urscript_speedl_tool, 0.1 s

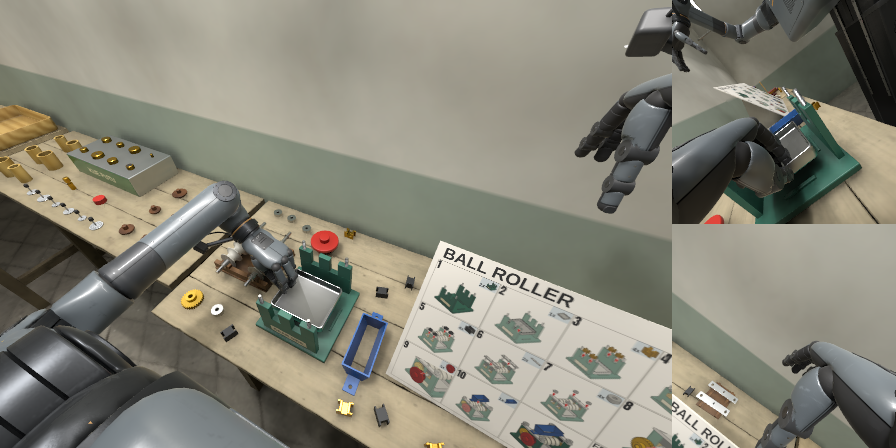R 322 191 283, 0 100 1, 45 -1 89, 96, tips 17 -13 122, 29 106 123, 6 107 125, -18 107 121. L -126 556 362, 25 95 -20, -83 31 47, 0, tips 17 -42 122, 24 -55 125, 6 -54 124, -14 -43 57. Base. Head 27 44. Camera 1418, 0 70 71, 100 0 0

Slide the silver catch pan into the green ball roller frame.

speedl(in_tool([0.000, 0.000, 0.000, 0.00, 0.00, 0.00]), a=5) # right
rq_move(0) # right
set_thumb([0.000, 0.000, 0.000]) # right
set_index([0.000, 0.000, 0.000]) # right
set_middle([0.000, 0.000, 0.000]) # right
set_ring([0.000, 0.000, 0.000]) # right
speedl(in_tool([-0.001, 0.005, 0.013, -0.01, 0.02, 0.04]), a=5) # left
rq_move(255) # left
set_thumb([0.000, 0.000, 0.000]) # left
set_index([0.000, 0.000, 0.000]) # left
set_middle([0.000, 0.000, 0.000]) # left
set_ring([0.000, 0.000, 0.000]) # left
set_base([0.000, 0.000, 0.00])
set_head([0.00, 0.00])
